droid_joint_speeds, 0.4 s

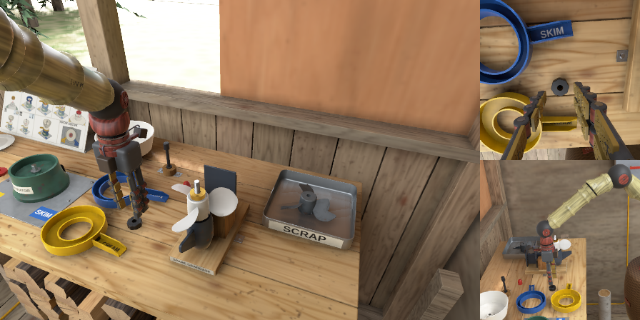R joints 2 12 27 85 0 56 -162, 619 -18 72, -1 0 -100, -34 -94 0, 47. Torso joints 109. Camera 71 -291 579, 83 0 -55, 2 -100 3

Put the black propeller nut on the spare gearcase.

[0.00, 0.07, 0.08, 0.02, 0.00, -0.18, 0.00, 0.65, 0.000]
